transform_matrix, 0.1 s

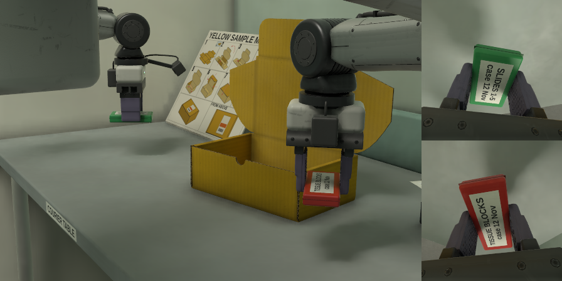R 423 -83 103, 0 0 -100, 69 -72 0, 44. L 456 515 97, 0 0 -100, -54 -84 0, 49. Base. Camera -137 -636 336, 55 80 -23, 82 -57 0
right matrix: 0.720 0.694 0.000 0.423 0.694 -0.720 0.002 -0.083 0.001 -0.001 -1.000 0.103; gripper: 0.044
left matrix: 0.838 -0.545 -0.002 0.456 -0.545 -0.838 0.002 0.515 -0.002 -0.001 -1.000 0.097; gripper: 0.049
base: 0.000 0.000 0.000

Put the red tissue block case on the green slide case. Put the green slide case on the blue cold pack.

right matrix: 0.600 0.800 0.000 0.436 0.800 -0.600 0.002 -0.084 0.001 -0.001 -1.000 0.114; gripper: 0.034
left matrix: 0.892 -0.451 -0.001 0.459 -0.451 -0.892 0.002 0.459 -0.002 -0.002 -1.000 0.106; gripper: 0.039
